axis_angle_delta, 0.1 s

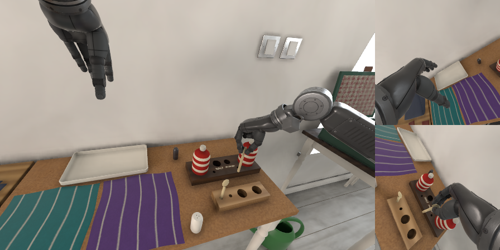R 483 -356 169, 1 1 -100, 86 51 1, 1, tips 15 38 124, 24 55 125, 6 54 125, -10 42 56, -22 41 51. L 536 24 384, 0 0 -100, -100 0 0, 96, tips 15 12 123, 21 -106 124, 4 -106 125, -13 -107 122, -28 -104 102. Base. Head -19 19. Camera 188 -33 478, 80 -31 -51, -32 -94 7

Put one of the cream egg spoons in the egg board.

right position: 0.8 -0.9 -0.1; rotation: 0.01 0.01 1.00 5.0; gripper: 0.0; thumb: 0.1 1.2 -0.4; index: -0.1 -0.7 -0.3; middle: 0.0 -0.5 -0.3; ring: 0.0 0.0 0.1; little: 0.0 0.0 0.0
left position: 0.0 0.0 0.0
base: 0.0 0.0 0.0
